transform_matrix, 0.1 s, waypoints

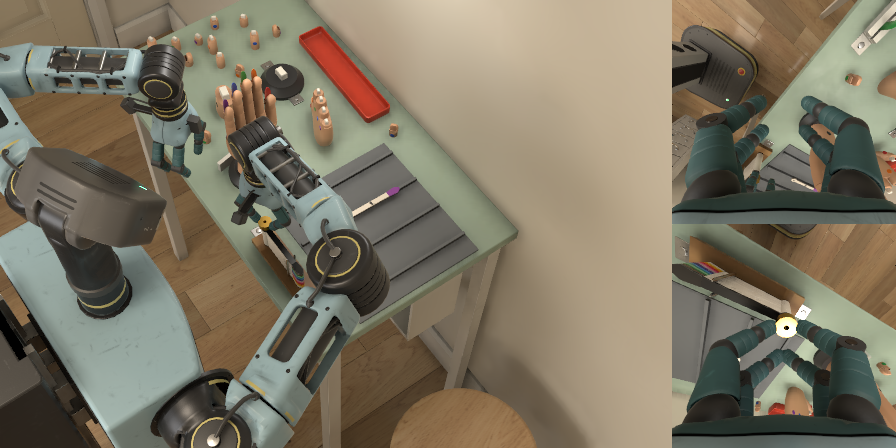R 390 161 866, 8 4 -100, -44 90 0, 17, tips 19 -14 130, 19 19 130, -19 3 129, -19 -6 129. L 321 336 895, 0 0 -100, 82 57 0, 35, tips 19 25 131, 19 -26 131, -19 -26 131, -19 26 131. Base. Camera -35 -615 2227, 31 43 -85, 80 -59 -1
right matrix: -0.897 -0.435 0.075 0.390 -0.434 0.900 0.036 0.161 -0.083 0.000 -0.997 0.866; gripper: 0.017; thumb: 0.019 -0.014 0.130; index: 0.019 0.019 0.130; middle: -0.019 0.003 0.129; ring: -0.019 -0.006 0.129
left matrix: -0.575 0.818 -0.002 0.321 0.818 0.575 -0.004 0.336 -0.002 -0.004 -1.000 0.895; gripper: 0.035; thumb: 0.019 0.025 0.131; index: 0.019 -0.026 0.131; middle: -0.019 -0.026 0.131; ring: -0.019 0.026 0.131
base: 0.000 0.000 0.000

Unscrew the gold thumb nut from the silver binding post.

right matrix: -0.424 -0.905 0.035 0.381 -0.902 0.426 0.074 0.170 -0.082 0.000 -0.997 0.867; gripper: 0.002; thumb: 0.019 0.007 0.120; index: 0.019 -0.015 0.111; middle: -0.019 -0.023 0.109; ring: -0.019 0.023 0.109
left matrix: -0.575 0.818 -0.002 0.321 0.818 0.575 -0.004 0.337 -0.002 -0.004 -1.000 0.895; thumb: 0.019 0.026 0.131
